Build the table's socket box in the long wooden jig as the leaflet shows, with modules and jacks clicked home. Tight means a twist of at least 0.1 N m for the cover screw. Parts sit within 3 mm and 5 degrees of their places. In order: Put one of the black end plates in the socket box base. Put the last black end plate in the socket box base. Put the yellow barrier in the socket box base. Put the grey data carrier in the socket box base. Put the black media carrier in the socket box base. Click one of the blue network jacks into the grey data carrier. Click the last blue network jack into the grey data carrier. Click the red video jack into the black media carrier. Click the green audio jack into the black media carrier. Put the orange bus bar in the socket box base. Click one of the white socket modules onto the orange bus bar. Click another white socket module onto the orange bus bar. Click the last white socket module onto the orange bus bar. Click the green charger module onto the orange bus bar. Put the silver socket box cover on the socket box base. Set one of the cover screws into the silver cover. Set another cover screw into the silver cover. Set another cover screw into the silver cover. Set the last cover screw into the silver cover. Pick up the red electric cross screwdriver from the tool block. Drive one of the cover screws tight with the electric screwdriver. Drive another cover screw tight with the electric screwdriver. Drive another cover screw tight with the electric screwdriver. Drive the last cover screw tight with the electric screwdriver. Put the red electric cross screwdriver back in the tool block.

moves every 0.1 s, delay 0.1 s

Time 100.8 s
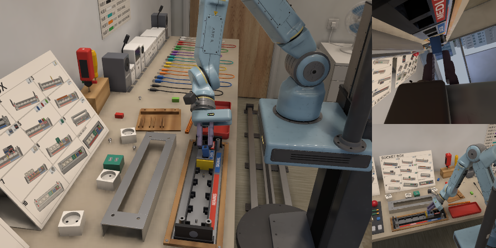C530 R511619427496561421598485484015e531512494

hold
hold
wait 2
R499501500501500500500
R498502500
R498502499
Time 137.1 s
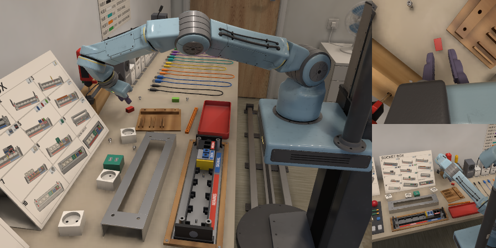C530 R446628512533586539576500435026e505558475

R500507501
R500503500
hold
R500500500
hold
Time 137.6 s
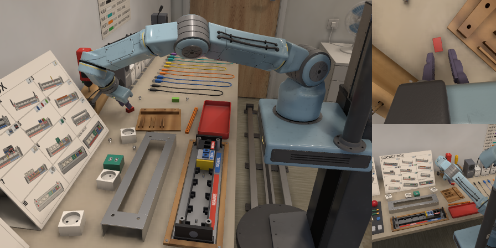C530 R446632512533586538576500435026e504560476

hold
hold
R500507501
R500514501
R500514501
R500509500
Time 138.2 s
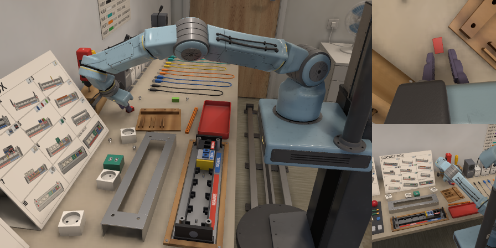C530 R446636513533586539576500435026e504562476

R501505499
R501502498
hold
hold
R500500500501500500474
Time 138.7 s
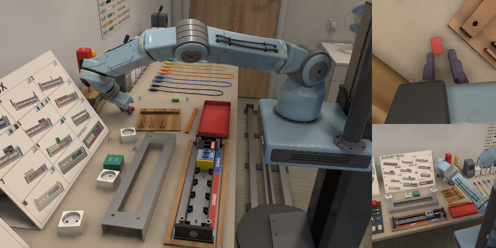C530 R446637512533586539576500435026e504563475

hold
hold
hold
hold
hold
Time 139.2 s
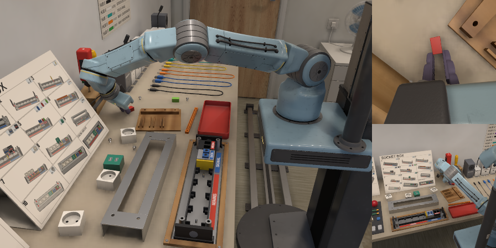C530 R446637512533586539576500435016e504563475

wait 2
R500497500
R501493500499500501500
R503485498498500502500
R505478493496499504500
R512477484490497508500
